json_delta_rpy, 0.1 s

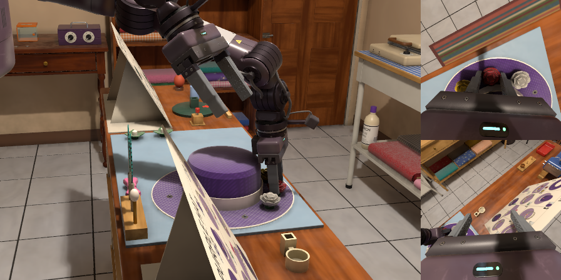R 542 -149 315, 58 -27 -77, -42 -91 0, 89. L 659 133 35, 14 -4 -99, -28 -96 0, 41. Base. Camera 517 -929 546, -1 93 -36, 100 2 2

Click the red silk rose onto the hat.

{"right": {"position": {"x": 0.4, "y": 0.1, "z": -0.2}}, "left": {"position": {"x": 0.6, "y": 0.1, "z": 3.6}, "grip": 0.28}}
